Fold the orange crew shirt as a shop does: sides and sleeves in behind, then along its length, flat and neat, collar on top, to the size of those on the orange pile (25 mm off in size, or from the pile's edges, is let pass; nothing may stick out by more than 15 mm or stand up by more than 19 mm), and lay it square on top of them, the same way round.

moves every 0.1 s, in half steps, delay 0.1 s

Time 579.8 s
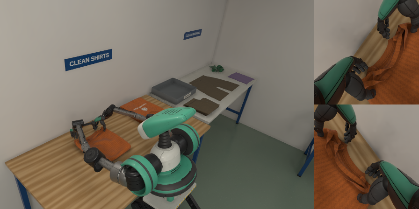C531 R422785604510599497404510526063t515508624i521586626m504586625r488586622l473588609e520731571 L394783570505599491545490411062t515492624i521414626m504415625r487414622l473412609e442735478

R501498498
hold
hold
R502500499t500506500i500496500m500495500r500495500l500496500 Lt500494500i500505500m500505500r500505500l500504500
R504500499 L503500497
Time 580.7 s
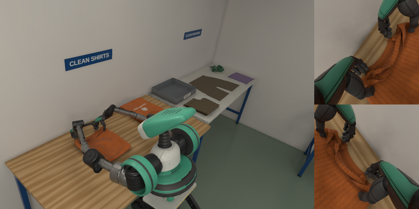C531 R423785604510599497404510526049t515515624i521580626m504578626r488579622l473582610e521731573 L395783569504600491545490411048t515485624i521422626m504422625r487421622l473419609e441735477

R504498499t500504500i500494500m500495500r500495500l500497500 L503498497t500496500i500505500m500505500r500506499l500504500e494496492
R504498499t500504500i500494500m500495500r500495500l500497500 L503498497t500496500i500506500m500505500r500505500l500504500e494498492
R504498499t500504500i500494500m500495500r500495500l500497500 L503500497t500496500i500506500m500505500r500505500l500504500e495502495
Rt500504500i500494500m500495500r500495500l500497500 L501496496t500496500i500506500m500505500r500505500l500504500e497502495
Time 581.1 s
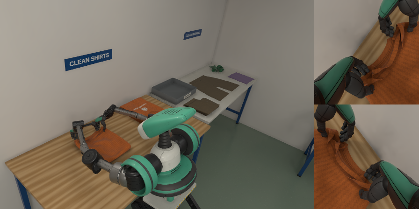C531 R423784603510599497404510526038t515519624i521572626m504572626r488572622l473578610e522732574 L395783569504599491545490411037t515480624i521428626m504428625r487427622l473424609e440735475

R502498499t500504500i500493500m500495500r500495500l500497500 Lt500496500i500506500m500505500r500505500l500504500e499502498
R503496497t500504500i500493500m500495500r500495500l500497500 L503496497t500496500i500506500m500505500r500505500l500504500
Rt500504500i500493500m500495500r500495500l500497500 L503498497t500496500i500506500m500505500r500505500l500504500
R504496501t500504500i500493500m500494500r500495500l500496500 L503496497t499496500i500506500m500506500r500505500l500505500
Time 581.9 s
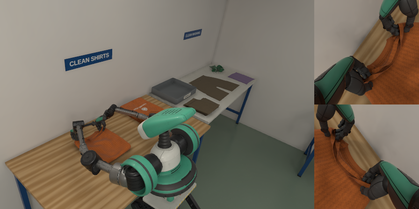C531 R425784603510599497404510526013t516529624i521556626m504558626r488560622l472570610e524731576 L396782568504599491545490411013t515471624i521443626m504442626r487440622l472436610e439736473

R504494499499500502500t499505500i500492498m500494500r500495500l500494500 L503494497502500501500t500495500i500507499m500506499r500505500l500506500
R504492499501502504500t500505500m500494500r500495500l500494500 L503492495504500501500t500495500i500508498m500506499r500505500l500506500
R504492499t500505500m500494499r500495500l500494500 L503492495t500495500m500506500r500505500l500506500
R505492497501500504500t500506500m500495500r500495500l500494500 L503492497503500503500t500494500m500505500r500505500l500506500
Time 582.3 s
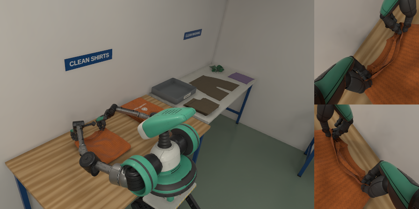C531 R425782603508600498404508527000t515535625i521548625m504551626r488554622l472562610e526731578 L396780567504600493545492411001t515466625i521451625m504449625r487446622l472444610e438737471

R504492499501500504500t500506500m500497500r500494500l500494500 L502492499503500503500t500493499r500505500l500506500
R502492501501500504500t500508499l500494500 L501492498504500501500t501491497i499505498r500505500
Rt500509499l500494499 L501494498504500501500t502478492i498511495m501507496l501503499
Rt501510497i500497499m500496498l501493499 L500498500t504468486i497517492m501510495
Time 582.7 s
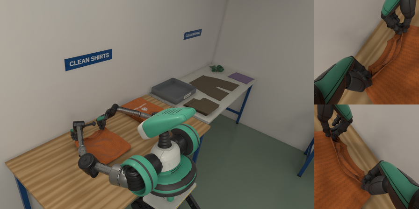C531 R426781603505600498404506527000t515537626i521549625m504549627r488547622l472555610e529731579 L396779567503600495545494411000t515465625i521451625m504451626r487452622l472450610e437737469

Rt502521492i499490496m500493496 L500500500t504465484i497519491m501510494
Rt503531485i498483492m501490494
Rt504533483i498482491m501490494
Lm503509495
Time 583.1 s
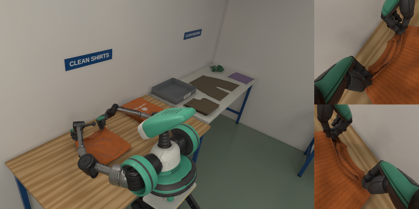C531 R426781603505600498404506527000t515542624i521549625m504547626r488547622l473549609e529731580 L396779567502600496545495411000t515464625i522451625m502452625r487453622l473451609e437738468

R501498498501500502500t503530485i498483492m500491495r500501500l499501501 Lt504467485i497517492m503508496r500499500l499499501
R499500498502498507500t501515493i500495498m497500498r499508501l497509502 L502502501505502503500t502481492i498505497m501498499r500492501l497491502
R499502498505498514500t499489500i501517502m498517500r499524501l497523502 L504504501513502505500t500505499i500484502m499479502r498476501l497479502
R499504498506498518500t500474501i500527501m498530500r499531500l501530500 L504504501516502508500t500522500i500473501m499471501r499470500l500473500
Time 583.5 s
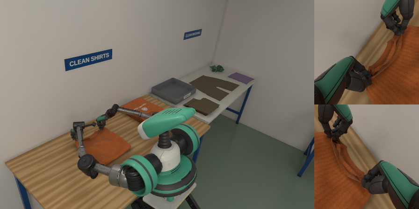C531 R425781603502600499403502526000t516543624i522551626m505550626r487552622l471554610e530732580 L396779567501600498544498410000t515463624i521449626m504448626r487448622l471446610e436738467

R501504498506498518500t500469501i499524500m499528500r501523499 L504502501516502508500t500527500i500474499m500478499r501479500
R501502498506498518500i499515498m499515499l502511498 L504502501516502508500t500519500i499485498m500488498r502491499l501489499
R501502496505500520500t499491499i500507498m500505499r501504499l501505499 L506504502518502509500t500507500i500492499m500494499r501495499l502493499
R501502496505500522500t499498500 L508504502520500509500t500501500i500497500
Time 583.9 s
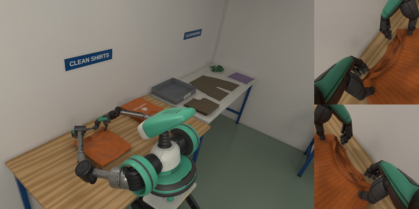C531 R425782602489599503404489524050t516514625i521578626m504579625r488579622l472581610e536735583 L396780568495599510543511410049t515487624i521422625m504422625r488423622l471421610e435742461

R503504497505500522500 L510504503522500510500
R503504497506500524500 L509502504522500510500
R503504497506500524500 L511502507522500510500
R501502496505500520500 L511502507518500509500
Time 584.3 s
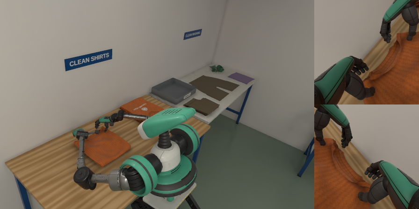C531 R424782601473596507407472524053t515513625i521581625m504580625r488581621l472583609e543739586 L398780569488596525542528413052t515487624i521420625m504420625r487419622l473418609e435748454

R499502498503500513500 L510504509513502505500
R493502496501500504500 L505502512
R488500499499500498500 L503502513498500499500
R484500498498500491500 L500500515494498498500
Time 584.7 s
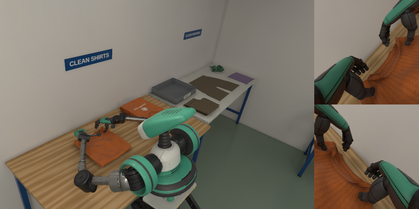C531 R423783601466594508409465523053t515513625i521581625m504580625r488581621l472583609e547742586 L399781572485593532540536416052t515487624i521420625m504420625r487419622l473418609e436751452

R485500496499500489500e470482494 L498500516493498496500
R486502496498500491500 L496500514491500496500
R488500499498500493500 L497502512489500495500e499478529
L496502509489500495500
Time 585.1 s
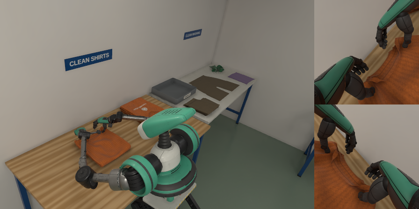C531 R420783600472596507407471524053t515513625i521581625m504580625r488581621l472583609e541740585 L399781574487596527541529414052t515487624i521420625m504420625r487419622l473418609e436749457

R496498499 L496502507487500495500
R499502502 L497504505486500492500
L498502506484500492500
L497506503480500491500
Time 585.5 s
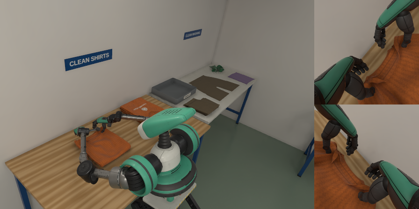C531 R420784601473596507407472524053t515513625i521581625m504580625r488581621l472583609e539739584 L398782575492598517543519411052t515487624i521420625m504420625r487419622l473418609e437745463

R500500500 L497506505478500490500
L497506505478500490500
R500502500 L497506505478500490500
L497504505480498491500
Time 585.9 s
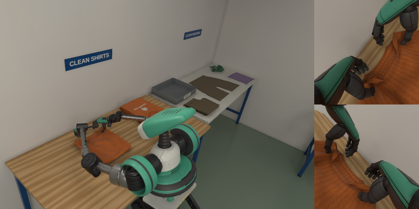C531 R420784601473596507407472524053t515513625i521581625m504580625r488581621l472583609e539739584 L398784576499600502543502410052t515487624i521420625m504420625r487419622l473418609e440740472

R498500499 L496504507482498491500
L497504505483500494500
R500498500 L500502500489500495500
L501500498494500498500e533472533
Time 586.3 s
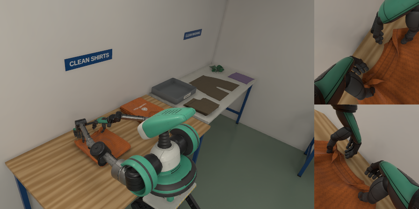C531 R419784601473596507407472524053t515513625i521581625m504580625r488581621l472583609e539739584 L398785576506599489543488410052t515487624i521420625m504420625r487419622l473418609e448731487

Le513488514
hold
hold
hold
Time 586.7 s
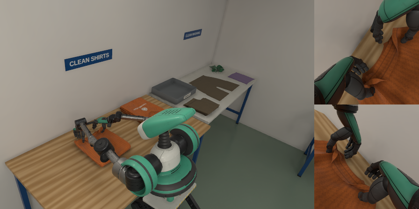C531 R419784601473596507407472524053t515513625i521581625m504580625r488581621l472583609e539739584 L398785576506599488543486411052t515487624i521420625m504420625r487419622l473418609e452728491

hold
hold
L501500498
Le500500500
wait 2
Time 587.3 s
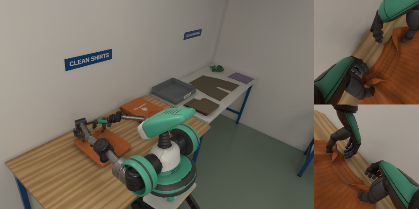C531 R419784601473596507407472524053t515513625i521581625m504580625r488581621l472583609e539739584 L398786576506599487543486411052t515487624i521420625m504420625r487419622l473418609e452728491

hold
L501504498502500501500t500496500i500503500m500503500r500503500l500502500
L503506495t500494500i500505500m500505500r500505500l500504500
L504508491500500500500i500505500m500505500r500505500
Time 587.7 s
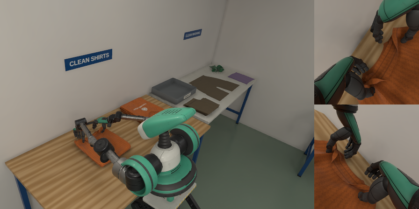C531 R419784601473596507407472524053t515513625i521581625m504580625r488581621l472583609e539739584 L398785576506599488543487411051t515486624i521421625m504420625r487420622l473418609e451729490

L504502493498500499500t500496500i500505500m500505500r500505500l500504500
L503500495496500499500t500496500i500505500m500505500r500505500l500504500
L503498495497500497500t500496500i500505500m500505500r500505500l500504500
L503498495497500497500t500496500i500505500m500505500r500505500l500504500
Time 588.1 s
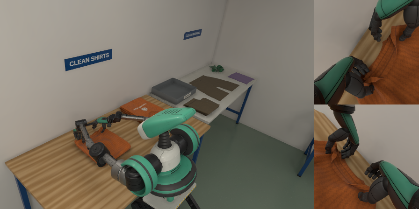C531 R419784601473596507407472524053t515513625i521581625m504580625r488581621l472583609e539739584 L399786574506599487543486411038t515480624i521427625m504427625r487427622l473423609e448732486

L502500494497500497500t500496500i500505500m500505500r500505500l500504500
L503500495494500498500t500496500i500505500m500505500r500505500l500504500
L503498495494500498500t500496500i500505500m500506500r500505500l500504500
L502496494t500496500i500505500m500506500r500505500l500505500
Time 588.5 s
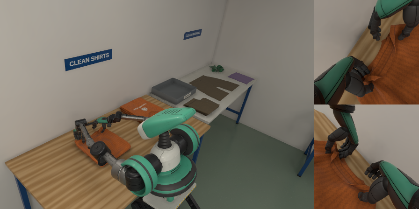C531 R419784601473596507407472524053t515513625i521581625m504580625r488581621l472583609e539739584 L399787573508598484543482411027t515476624i521434625m504433626r487433622l473428609e449730487

L503496495502500501500t500496500i500505500m500506500r500505500l500505500
L504498491507500504500t500495500i500505500m500506500r500505500l500505500
L505498489509500504500t500495500i500505500m500506500r500505500l500505500
L505498489511500505500t499495500i500506500m500506500r500506500l500505500
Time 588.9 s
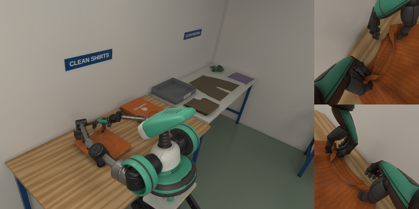C531 R419784601473596507407472524053t515513625i521581625m504580625r488581621l472583609e539739584 L400786572507599485543483411016t516471624i521439626m504441626r487439622l472435609e445733483

L506496491512500503500t499495500i500506500m500506500r500506500l500506500
L506496491512500503500t500495500i500506500m500506500r500506500l500506500
L504496491511500505500t500494499i500507499m500506499r500506500l500506500
L504496493507500504500t500494500i500507499m500506499r500506500l500506500
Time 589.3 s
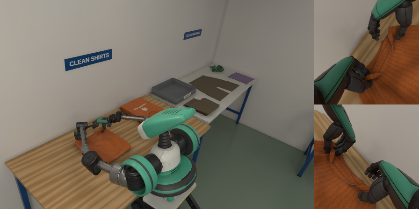C531 R419784601473596507407472524053t515513625i521581625m504580625r488581621l472583609e539739584 L401785571503600493543492410005t515466625i521446626m504448626r487447622l472442609e439738473

L503494497506500502500t500493499i500506498l500506500
L501492498t501490497i499506498m501504498l500506500
L501492498t502477492i498512495m501508496
Lt504466485i498517492m501511494
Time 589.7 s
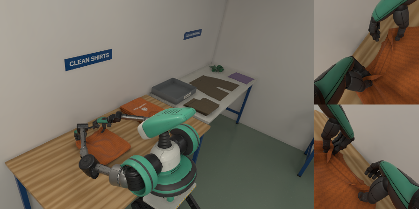C531 R419784601473596507407472524053t515513625i521581625m504580625r488581621l472583609e539739584 L401784570501600497544497410002t514467626i521450625m503450627r487452622l472449610e438740469

Lt505463483i498519491m501512494
hold
Li498520491
hold
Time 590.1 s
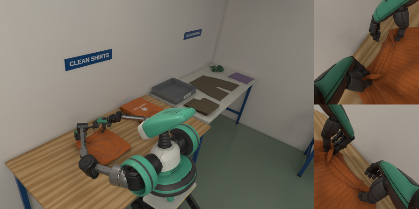C531 R419784601473596507407472524053t515513625i521581625m504580625r488581621l472583609e539739584 L401784570502600497544497410000t515465625i522449626m505451627r487453622l472451610e437739469

hold
L501494498503500503500
L501490496507500504500
L502486494509500504500e488500474
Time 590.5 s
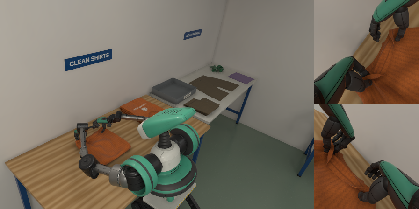C531 R419784601473596507407472524053t515513625i521581625m504580625r488581621l472583609e539739584 L401783570501600498544498410000t515465625i521450626m506451627r487453622l472451610e437740468

L502484494511500505500
L503482495515500506500
L504484493514500508500
L504480493516502508500
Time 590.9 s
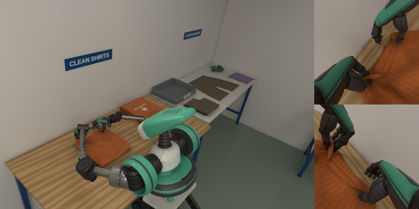C531 R419784601473596507407472524053t515513625i521581625m504580625r488581621l472583609e539739584 L401780569497600506544507410000t515465625i521450626m506451627r487453622l472451610e435740462

L504480493516502508500
L504484493517500506500
L504486493515500506500
L504488493513500505500
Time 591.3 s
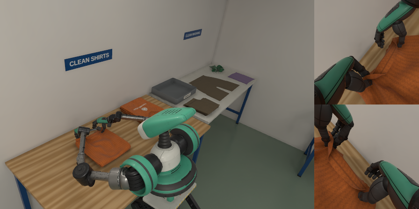C531 R419784601473596507407472524053t515513625i521581625m504580625r488581621l472583609e539739584 L401776569491598518542520412000t515465625i521449626m506451627r487453622l472451610e433743455

L503488495511500505500
hold
hold
hold
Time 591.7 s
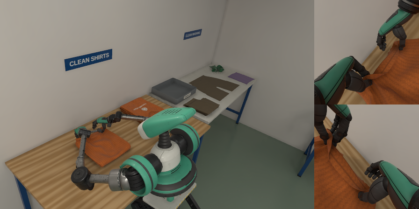C531 R419784601473596507407472524053t515513625i521581625m504580625r488581621l472583609e539739584 L402774568488596525542528413000t515465625i521449626m506451627r487453622l472451610e433744450

R498504501499500489500
R495506503495500480500
R494506500492500475500
R496508501492500475500
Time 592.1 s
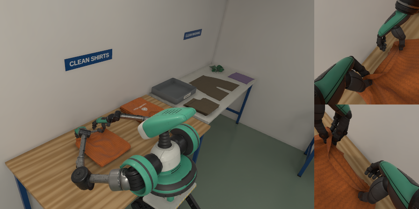C531 R419785601480598505405479524053t515513625i521581625m504580625r488581621l472583609e536738582 L402774568488596525542527413000t515465625i521449626m506451627r487453622l472451610e433744451

R496508501494500476500
R498508501495500478500 L502498501
R498506501495500480500
R498508501495500480500
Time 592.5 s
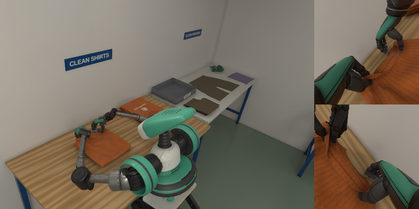C531 R419787601496600501403496525053t515513625i521581625m504580625r488581621l472583609e526734577 L402774568488596525542527413000t515465625i521449626m506451627r487453622l472451610e433744451

R496508501497500481500
R496508499496500483500t500501499
R499504498
R501500498499500496500
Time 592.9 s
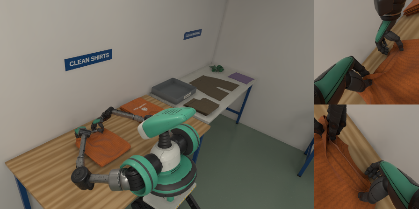C531 R419788602510599497404510525052t515513624i521581625m504580625r488581621l472583609e515730566 L402774568488596525542527413000t515465625i521449626m506451627r487453622l472451610e433744451

hold
hold
hold
R502500499t500505500i500495500m500495500r500495500l500496500
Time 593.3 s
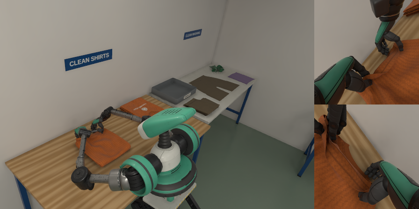C531 R419788602512599497404512525051t515514624i521581625m504580625r488581621l472583609e512729563 L402774568488596525542527413000t515465625i521449626m506451627r487453622l472451610e433744451

R506500500501500502500
R509500498m500495500r500495500l500496500
R509500498498500499500t500503500i500496500m500495500r500495500l500496500
R507500498499500496500t500503500i500496500m500495500r500495500l500496500
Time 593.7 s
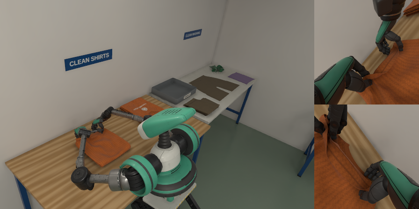C531 R420788601511599498404511525043t515518624i521576625m504575625r488576621l472579609e516731568 L402774568488596525542527413000t515465625i521449626m506451627r487453622l472451610e433744451

R505498497499500496500i500496500m500495500r500495500l500496500
R505498497499500496500t500503500i500496500m500495500r500495500l500496500
R507500498497500495500m500495500r500495500l500496500
R507500498497500495500t500503500i500496500m500495500r500495500l500495500
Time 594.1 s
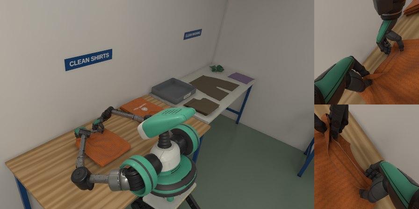C531 R421788601514599497404514525034t515521624i521571625m504569625r488570621l472574609e516731568 L402774568488596525542527413000t515465625i521449626m506451627r487453622l472451610e433744451

R507500498499498496500t500503501m500495500r500495500l500495500
R506496500t500503501i500497501m500495500r500495500l500495500
R508496500501500502500t499504500i500497500m500495500r500495500l500495500
R508496500502502509500t499505500i500496500m500495500r500495500l500494500
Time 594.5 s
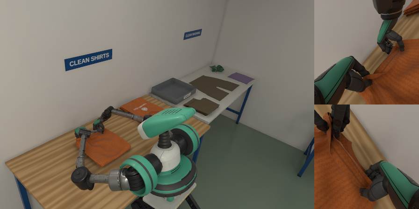C531 R422788601517599496404517524025t516525625i521567625m504563625r488563622l472568609e515730567 L402774568488596525542527413000t515465625i521449626m506451627r487453622l472451610e433744451

R511496499503500511500t500505500i500494500m500495500r500495500l500494500
R509494498503500511500t500505500m500495500r500495500l500494500
R509494496502500509500t500505500i500495500m500495500r500495500l500494500
R509496496502500509500t500505500i500494500m500495500r500495500l501494500
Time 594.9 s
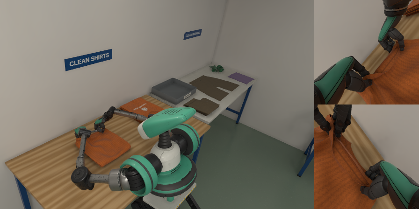C531 R424788601510599498404510525014t515530625i521561626m504557626r488557622l472561610e524733575 L402774568488596525542527413000t515465625i521449626m506451627r487453622l472451610e433744451

R509496498502500509500t500505500i500494500m500494500r500495500l501494500
R507496498502500507500t500506500i500494500m500494500r500495500l500494500
R504492499501500504500t500506499i500494499m500494499r500495500l500494500
R502492499t500508499i500493499r500496500
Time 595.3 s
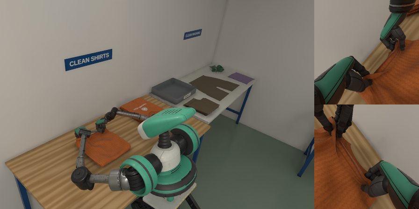C531 R425787600504600499403504525004t515534625i521555626m504551627r488551622l472553610e529734579 L402774568488596525542527413000t515465625i521449626m506451627r487453622l472451610e433744451

R500492500t500504499i499493499
Ri499493498m501497498e501492502
R500496500t501517495i499492497m501493497
Rt502530489i499488495m501490495
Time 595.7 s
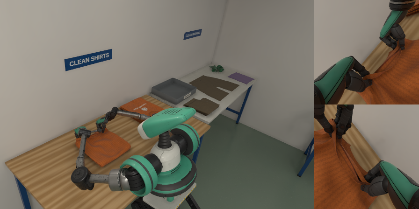C531 R425786600503600499403503525003t515533626i521550626m504550627r488547622l472549610e530734580 L402774568488596525542527413000t515465625i521449626m506451627r487453622l472451610e433744451

Rt504538483i498484492m501488494
hold
Rt503537483i497483492
R502498499499500502500
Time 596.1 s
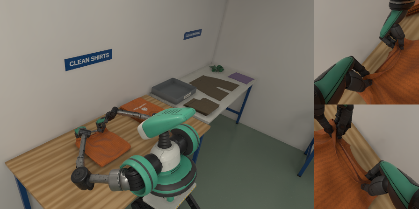C531 R425786600504600499403504525000t516536625i522551626m504550627r488547622l472549610e530733580 L402774568488596525542527413000t515465625i521449626m506451627r487453622l472451610e433745451

R502488499502500509500
R504478499505500514500 L501498498
R507472498504500516500 L502494499498500499500
R510472494504500516500 L503492497
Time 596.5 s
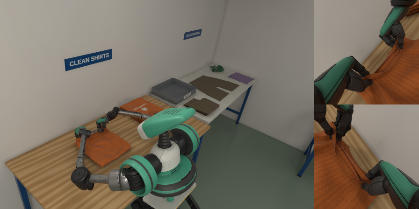C531 R425784600498600501403498525000t516537625i521552626m504551627r488547622l472549610e533734582 L402774568488596525542527413000t515465625i521449626m506451627r487453622l472451610e433745451

R512470493504500517500 L505490497496500499500
R515468491504500516500 L505488495
R515464489503500513500 L508484494496500499500
R518462486501500511500 L509482490
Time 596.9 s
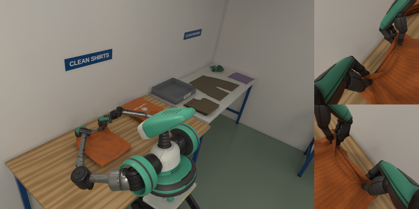C531 R427778599487599504404487525000t516537625i521552626m504551627r488547622l472549610e541734586 L403773567489597523542525413000t515465625i521449626m506451627r487453622l472451610e432744451

R521458483502500507500 L514474487497500497500
R526456480501502504500 L521466483497498497500e493482488
R529456475501502504500 L529458476497498497500
R537460470 L535458470496498499500
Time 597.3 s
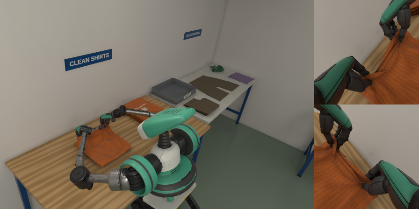C531 R431770595481598505405481525000t516537625i521552626m504551627r488547622l472549610e548733589 L405768565490597521543523413000t515465625i521449626m506451627r487453622l472451610e431741449

R540466467e534482513 L538464466
R540470467500502500500 L540468467498500499500
R540474467 L542474467
R542478465 L542478467
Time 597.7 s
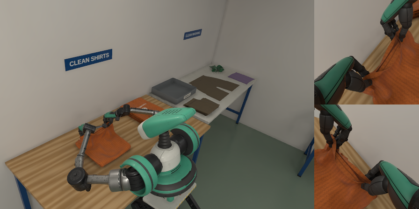C531 R438762589480598506406479526000t516537625i521552626m504551627r488547622l472549610e555730592 L413760558490598519544522413000t515465625i521449626m506451627r487453622l472451610e430739444

R542482465 L542484467
R540486465 L542486467
R537488468 L539488469
R535490470 L537490470e498490477
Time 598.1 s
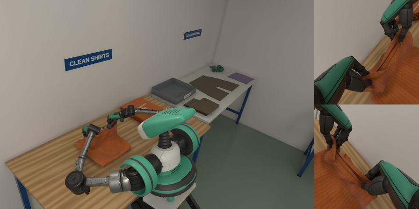C531 R447759583479598506406478526000t516537625i521552626m504551627r488547622l472549610e562729593 L421757552490598519544522413000t515465625i521449626m506451627r487453622l472451610e429739438

R534492472 L534492472
R529494475 L529492475
R519498484 L519496484
hold
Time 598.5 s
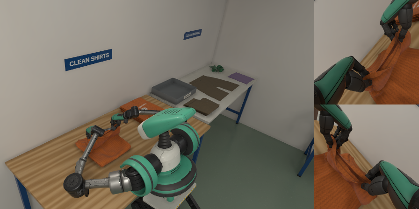C531 R454757577479598506406478526000t516537625i521552626m504551627r488547622l472549610e567728594 L428755546490598519544522413000t515465625i521449626m506451627r487453622l472451610e429738433

hold
L499500502498500499500
hold
hold
